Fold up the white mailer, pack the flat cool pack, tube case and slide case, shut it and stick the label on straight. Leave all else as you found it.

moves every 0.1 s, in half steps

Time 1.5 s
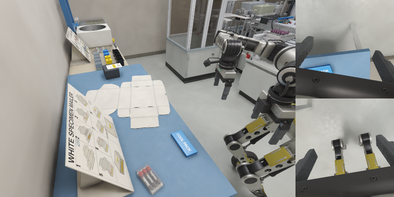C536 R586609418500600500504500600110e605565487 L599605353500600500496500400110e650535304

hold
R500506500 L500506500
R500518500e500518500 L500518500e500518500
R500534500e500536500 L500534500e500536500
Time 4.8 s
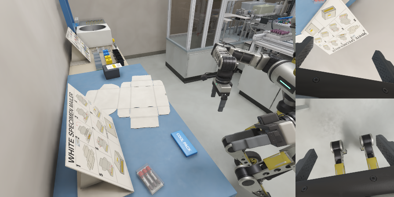C536 R586627418500600500504500600110e605583487 L552582322406535504471430434110e668569291

L476408466442526559500e514548482
L486412475435524558500
L497418488435524560500
L507428502443526557500
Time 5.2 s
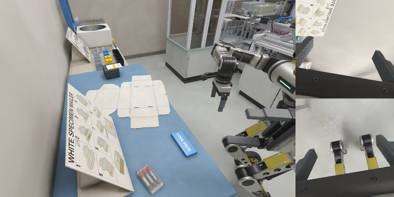C536 R586627418500600500504500600110e605583487 L550563318401495516502402479110e671579287

L516438513448526553500
L523454525447528551500
L529472536443528552500
L534486543441528551500e489544494
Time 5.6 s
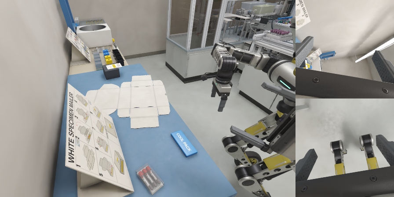C536 R586627418500600500504500600110e605583487 L555555324415471544540410517110e671588286

L538502552439530547500e483542494
L539524560438530544500e475538497
L536540565437530542500e470532501
L534558566435532538500e467530502
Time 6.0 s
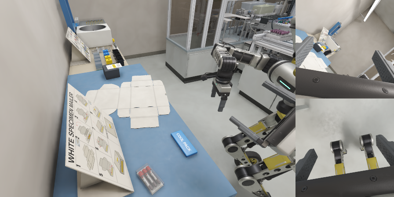C536 R586627418500600500504500600110e605583487 L564561338439476575572444541110e666596285

L533570562434534534500e460528503
Re502498499 L530582555433536533500e459514505
L526590545432536529500e459506505
Re500502500 L529600540424540530500e454498509
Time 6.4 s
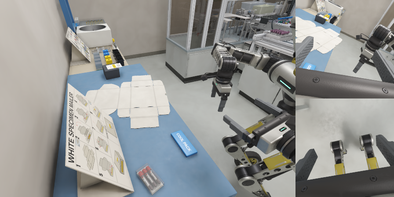C536 R586627418500600500504500600110e605582487 L570579349464509593592486537110e657600286

L524594523432536523500e458496508
Re501502502 L521588505436534517500e463492510
L516582492438532511500e461488511
Re500500500 L514572480441530508500e466482511
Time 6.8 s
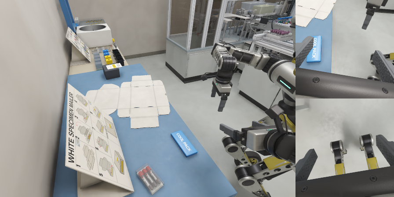C536 R586627418500600500504500600110e605582487 L574598350484550585599510513110e649598288

L514564469442526506500e472480511
L510550460446524504500e477480511
L508540456449522501500e478478511
L508530454452518499500e478478511
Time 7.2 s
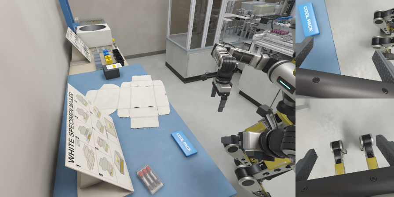C536 R586627418500600500504500600110e605583487 L576609340496580560599512490110e643593291

L510520453458516497500e480482510
L508512454464512495500e488482509
L505506459468508495500e492478507
L506500466473508496500
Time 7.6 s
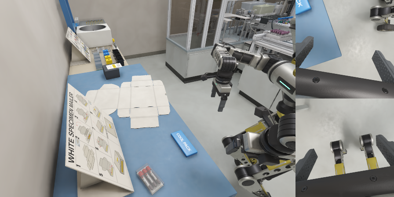C536 R586627418500600500504500600110e605583487 L578611331503593537598505479110e640589293

L505500470478506498500
L504500477482504498500
L504498483489502498500
L501498491495502498500
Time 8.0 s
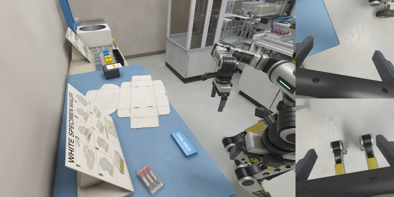C536 R586627418500600500504500600110e605583487 L579611326506596526597500476110e639587293

hold
L500500500
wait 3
R501500497
R505502490495500498500
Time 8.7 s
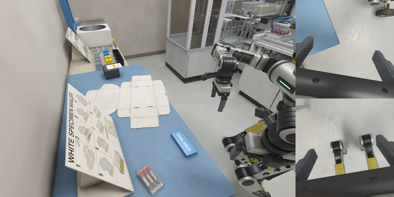C536 R586627418500600500504500600110e605583487 L579611326506597525597500475110e639587294

R509504479490502497500
R514504471488504496500e499502496
R521506462484504493500e499500496
R525506454481504490500e498504494
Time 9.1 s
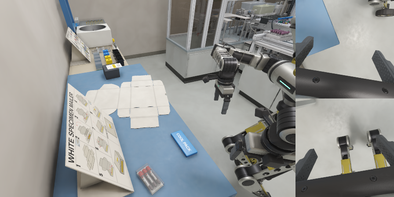C536 R589628412503599491506509599110e605584486 L579611326506596525597500475110e639587294

R530504445476506488500e498506494
R537500436473508485500e497506493
R544496431469510482500e496508491
R548492425468512478500e496514495
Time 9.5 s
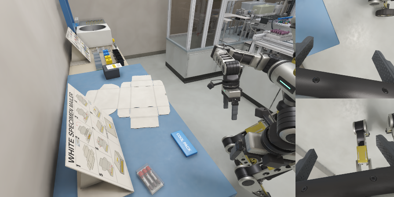C536 R597628398513595470514528595110e604585485 L579611326506596525597500475110e639587294

R553484421464514473500e496510491
R556474418462516470500e497512493
R558466417463518465500e496514491
R559458419462522459500e496516489
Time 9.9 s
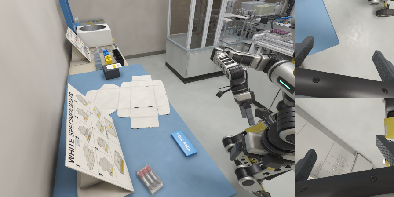C536 R610623380528578444534547582110e603588482 L579611326507596525597500475110e639587294

R557448422463524454500e496518489
R552440424462526448500e496518491
R543432429463528444500e497516486
R535428437466528440500e497518486
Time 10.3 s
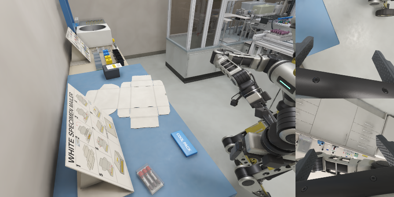C536 R621610363538545420567546558110e602591479 L579611326507596525597500475110e639587294

R523424444469530437500e497518486
R511426451471532432500e497522486
R497430458472532429500e497520488
R485438467476532428500
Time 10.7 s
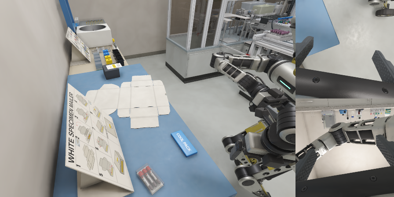C536 R624593352530507405594513531110e602594476 L579611326507597525597500475110e639587294

R471448475480532426500
R460458481479534424500
R453474489483534425500
R447492497486534426500e499518487
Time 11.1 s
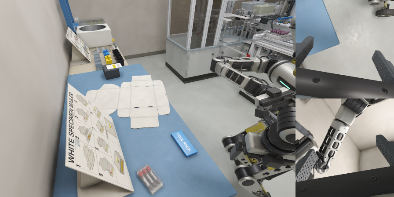C536 R616584347502484401591460508110e601599472 L579611326506596525597500475110e639587294

R445508502487536428500e500516483
R445522509490536431500
R448536516493536434500e502518482
R453546523497538437500e502514482
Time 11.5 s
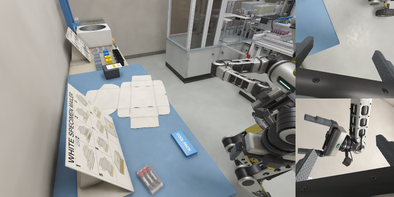C536 R604589349466485407557418492110e602603469 L579611326507596525597500475110e639587294

R461556526498538441500e500514485
R467562532500536444500e502514484
R474566538502536450500e502516489
R482566541504536455500e501510487
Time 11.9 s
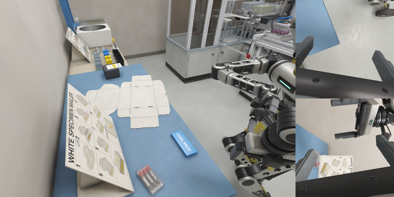C536 R596602357439506421513402482110e602606466 L579611326506596525597500475110e639587294

R489564543505534459500e501508487
R495560543507532463500e503514486
R500556545507530469500e504514488
R502550544507528474500e504510488
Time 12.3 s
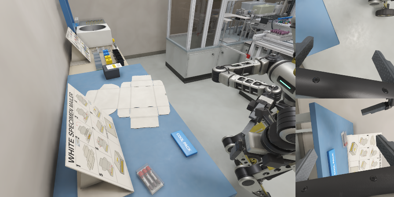C536 R595616366427529439480404479110e603609464 L579611326506596525597500475110e639587294

R506544543508526477500e502506489
R507538540508524482500e502504489
R508532536507520484500e503504490
R508526531508518486500e502508493
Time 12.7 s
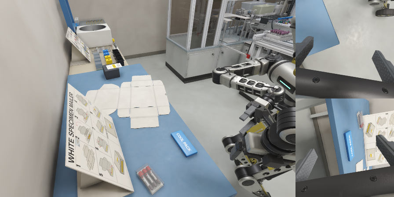C536 R597625375422543454462410479110e603611462 L579611326506596525597500475110e639587294

R508520525507514491500e502506493
R505514519506510493500e500502496
R503510514502508495500e499498498
R503504507501504497500e501502497
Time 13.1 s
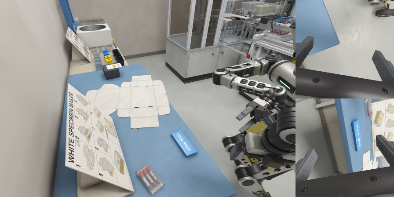C536 R598628380421549463455413479110e603611461 L579611326507596525597500475110e639587294

Re501502497
hold
hold
hold
B500500498
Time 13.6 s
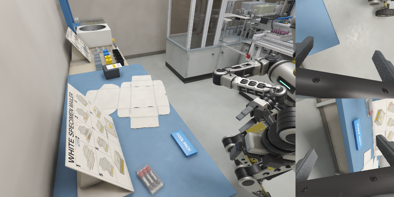C536 R598628380421550463455413479110e603612461 L579611326506596525597500475110e639587294

B500500490
B500500480
L499500503 B500500470
B500500460
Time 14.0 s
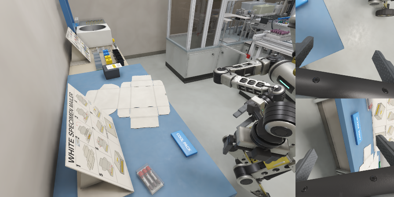C536 R596628385419550468454413481110e606612465 L574611332508596525595500470110e632587296

R499500503 B500500451
B500500443
B500500437
L499500503 B500500431
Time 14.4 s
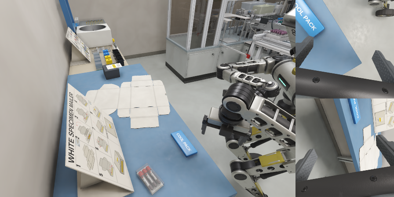C536 R593628402415550482451413490110e616612479 L561611353512596523589500454110e612587308

R500500500500502500500 B500500427
B500500424
B500500423
B500500423
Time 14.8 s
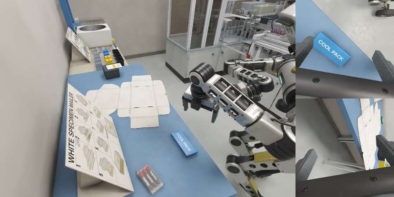C536 R592628424413550503450413502110e633612493 L551611384517596520576500435110e589587328

B500500424
B500500427
B500500432
B500500437
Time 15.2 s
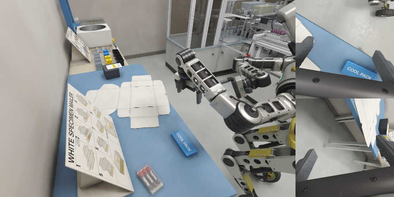C536 R597628445416550523452413513110e652612503 L547611416521596515559500419110e572587352

B500500444
B500500452
L499500498 B500500461
B500500470
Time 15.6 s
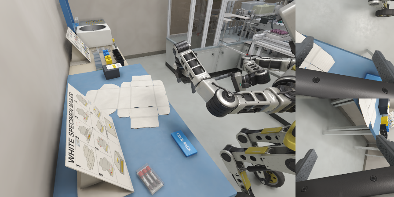C536 R603628458421550535454413520110e666612507 L549611437523597512546500411110e564587371

L499500498 B500500480
R499500498 L499500498 B500500491
R499500498500498500500 L500500496 B503500498
B509500500
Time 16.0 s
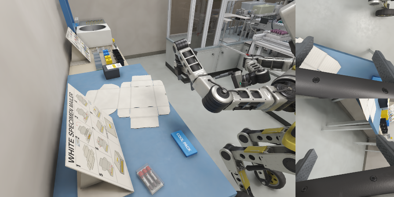C536 R604628461422550538455413521110e669612508 L550611442524597511542500409110e562587375

B517500500
B526500500
B534500500
L499502503 B541500500
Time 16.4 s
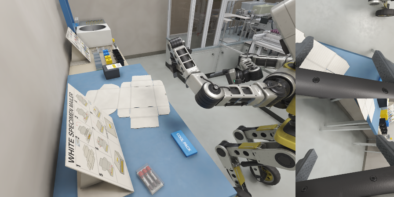C536 R598628470422550538455413521110e663612517 L543611450524597511542500409110e556587383

B547500500
B552500500
B557500501
B562500501
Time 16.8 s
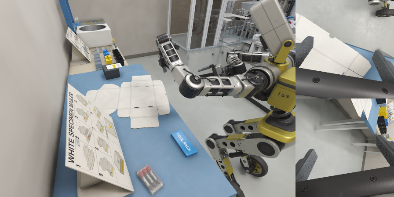C536 R584628488422550537455413521110e649612535 L529611468524597511543500409110e542587402

B565500500
B567500500
B568500500
B569500500
